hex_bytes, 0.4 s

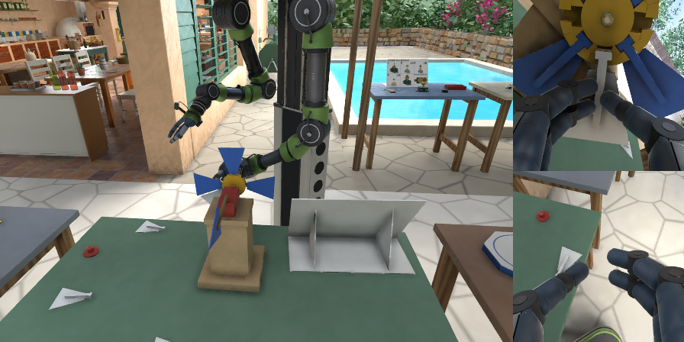R -349 448 1237, -71 70 -10, -22 -8 97, 18, tips 0 -18 146, 12 17 146, -12 17 146. L -129 560 987, -12 13 -98, -71 -70 -1, 2, tips 0 10 144, 12 -9 146, -12 -9 146. Base. Camera 797, -1 44 90, 100 2 0

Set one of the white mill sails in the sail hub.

800800800800800800DC480080080080080080080080080081280681881782A7F2FFF800800800800800800800800800800800800
